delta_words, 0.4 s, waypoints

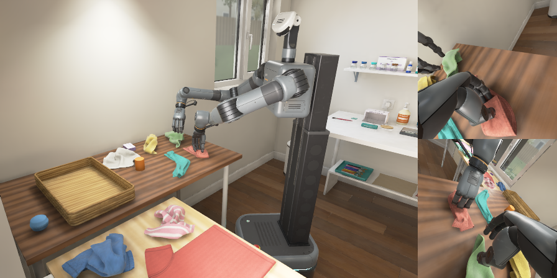R -166 538 1559, 0 100 -1, -16 -1 -99, 40, tips 17 18 124, 26 76 124, 6 75 125, -15 75 121. L -33 607 1404, 9 97 -24, 33 -26 -91, 19, tips 17 -30 123, 25 -65 124, 6 -66 124, -14 -64 121. Base. Camera 1378, 1 36 93, 100 -2 0

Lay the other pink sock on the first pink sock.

R right 0t500500500i500500500m500500500r500500500 L right 1 down 2 near 4 tipnear 4 tipright 1 close 19t502482495i500510498m500507498r500505500 B500500500
